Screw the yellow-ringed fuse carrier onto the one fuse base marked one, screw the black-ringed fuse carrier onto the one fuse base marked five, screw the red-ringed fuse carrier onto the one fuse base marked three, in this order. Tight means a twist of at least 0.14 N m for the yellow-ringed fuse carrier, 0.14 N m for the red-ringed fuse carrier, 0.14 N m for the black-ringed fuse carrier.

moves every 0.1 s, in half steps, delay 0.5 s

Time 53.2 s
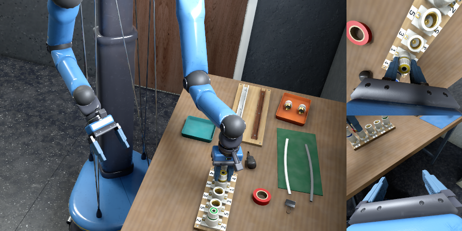C539 R468772527552565445429497429094e402727631 L561775509500600500400500506032e537729584

L500500500500610500500
L500500500500610500500
L500500500500610500500
L500500500500610500500
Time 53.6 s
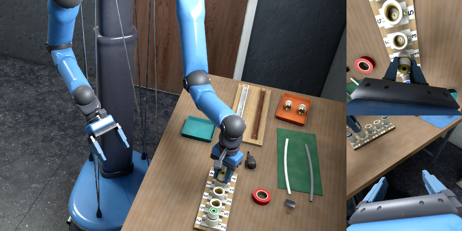C539 R468772527552565445429497429094e402727631 L561776509500600500436500577032e537729584

L500500500500610500500
L499500502500610500500
L499500502500610500500
L499500502500610500500
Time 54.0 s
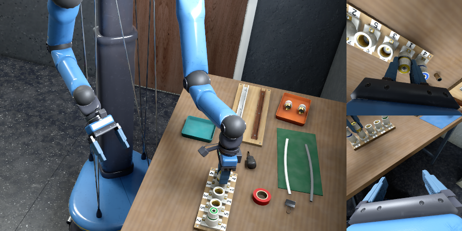C539 R468772527552565445429497429094e402727631 L561776509500600500514500599032e537729584

L499500502500610500500
L499500502500610500500
L499500502500610500500
L502500501500610500500
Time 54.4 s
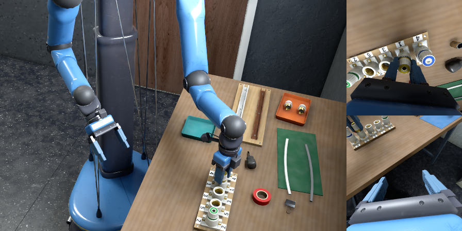C539 R468772527552565445429497429094e402727631 L561776509500600500583500556032e537729584

L502500501500610500500
L502500501500610500500
L502500501500610500500
L502500501500610500500
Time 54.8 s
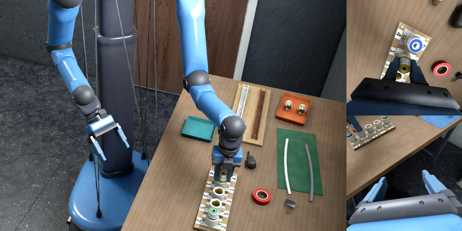C539 R468772527552565445429497429094e402727631 L561776509500600500597500476032e537729584

L500500500500610500500
L500500500500610500500
L502500501500610500500
L502500501500610500500
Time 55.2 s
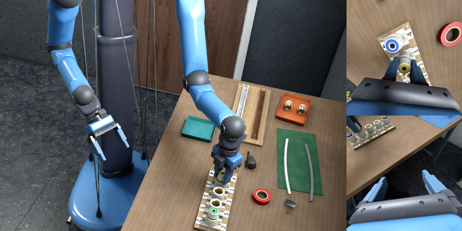C539 R468772527552565445429497429094e402727631 L561776509500600500547500412032e537729584

L502500501500610500500
L500500500500586500500
L500500500500542500500
hold
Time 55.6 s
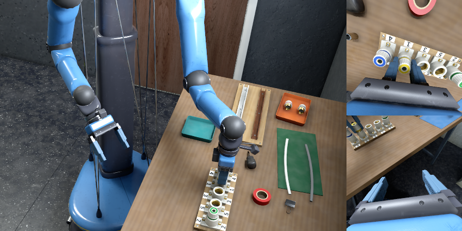C539 R468772527552565445429497429094e402727631 L561776509500600500466500406032e537729584

hold
hold
hold
hold
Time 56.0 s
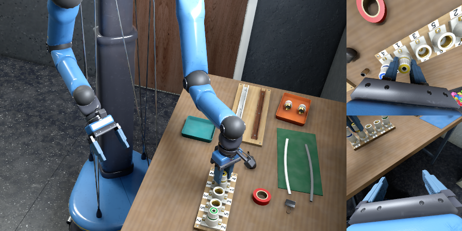C539 R468772527552565445429497429094e402727631 L561776509500600500414500450032e537729584

hold
hold
L501500498500500500510
L501500498500500500507
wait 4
L499500502500474500500
L499500502500430500500
L499500502500402500500
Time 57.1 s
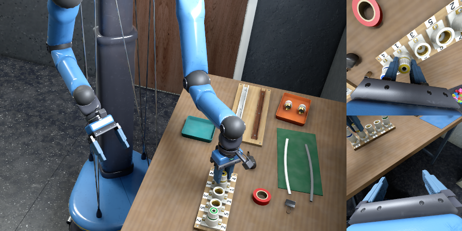C539 R468772527552565445429497429094e402727631 L561776509500600500413500451036e537729584

L500498500500392500500
L500498500500390500500
L500500500500390500500
L500500500500390500500
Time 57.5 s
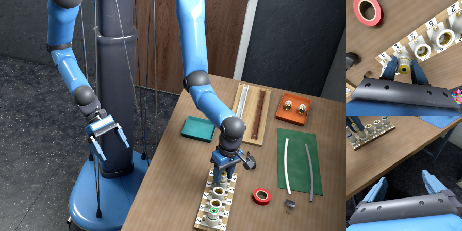C539 R468772527552565445429497429094e402727631 L561776508500600500421500438039e537729584

L500500500500392500500
L500500500500392500500
L500500500500392500500
L500500500500390500500
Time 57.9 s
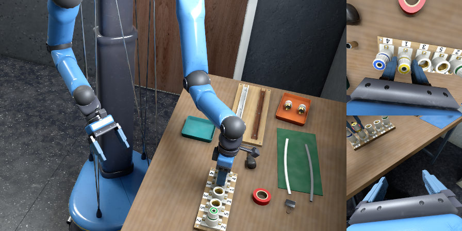C539 R468772527552565445429497429094e402727631 L561776508500600500491500400039e537729584

L500498500500390500500
L500498500500390500500
L500500500500390500500
L500500500500392500500
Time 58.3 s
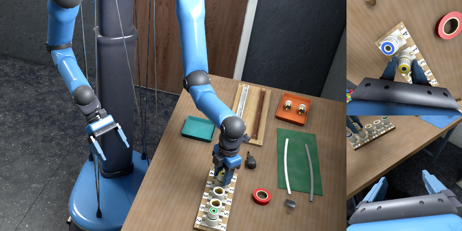C539 R468772527552565445429497429094e402727631 L561776508500600500575500434039e537729584

L500500500500392500500
L500500500500390500500
L500500500500390500500
L499498502500392500500
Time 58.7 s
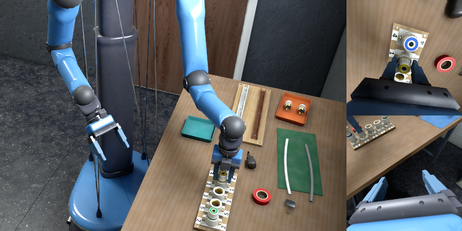C539 R468772527552565445429497429094e402727631 L561776508500600500600500501039e537729584

L499498502500392500500
L500500500500390500500
L500500500500390500500
L500500500498390499500
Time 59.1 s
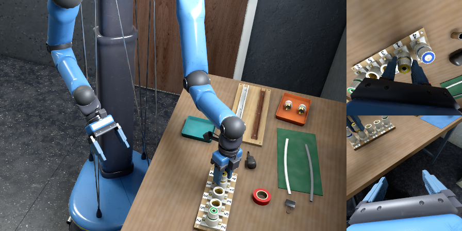C539 R468772527552565445429497429094e402727631 L561776508500600500567500575039e537729584

L500500500498390499500
L500500500500392500500
L500498500499392502500
L500498500500390500500
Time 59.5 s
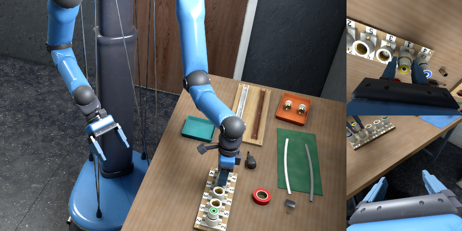C539 R468772527552565445429497429094e402727631 L561776508500600500490500599039e537729584

L500500500500390500500
L500500500500416500500
L500500500500460500500
hold
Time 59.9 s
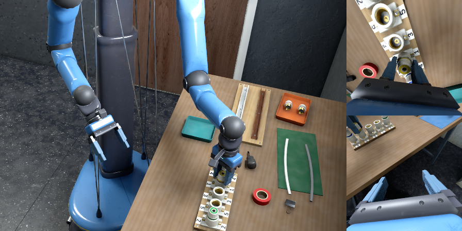C539 R468772527552565445429497429094e402727631 L561776508500600500420500560039e537729584

hold
L499500502500500500460
hold
hold
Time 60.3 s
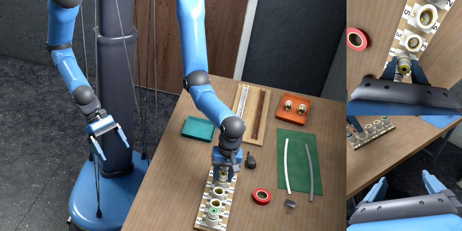C539 R468772527552565445429497429094e402727631 L561776508500600500400500495039e537729584

L500498500
L500498500
hold
L500498500500508500500
L500498500500548500500
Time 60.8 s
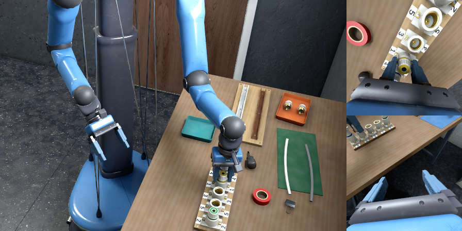C539 R468772527552565445429497429094e402727631 L561776509500600500400500493033e537729584

L500498500500588500500
L500498500500606500500
L500498500500610500500
L500498500500610500500
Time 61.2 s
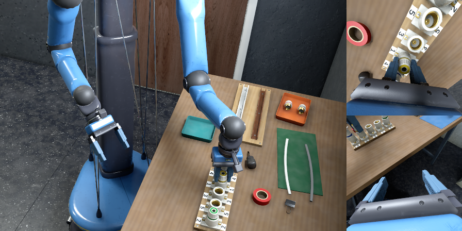C539 R468772527552565445429497429094e402727631 L561777509500600500400500496032e537729584

L500498500500610500500
L500498500500610500500
L500498500500610500500
L500496500500610500500
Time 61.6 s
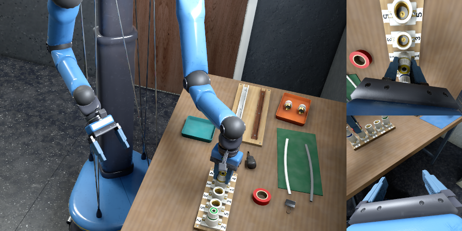C539 R468772527552565445429497429094e402727631 L561777509500600500424500565032e537729584

L500496500500610500500
L500496500500610500500
L500496500500610500500
L500496500500610500500
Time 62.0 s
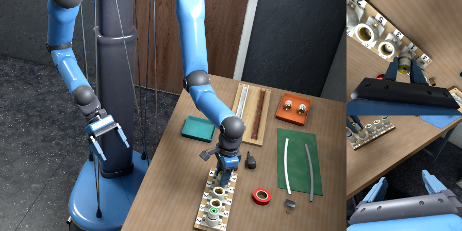C539 R468772527552565445429497429094e402727631 L561777509500600500497500600032e537729584

L500496500500610500500
L500496500500610500500
L500496500500610500500
L500496500500610500500
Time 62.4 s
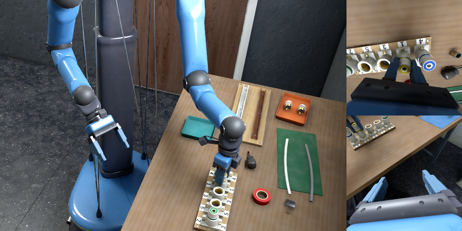C539 R468772527552565445429497429094e402727631 L561777509500600500572500569032e537729584

L500496500500612500500
L500496500500610500500
L500496500500610500500
L500496500500610500500
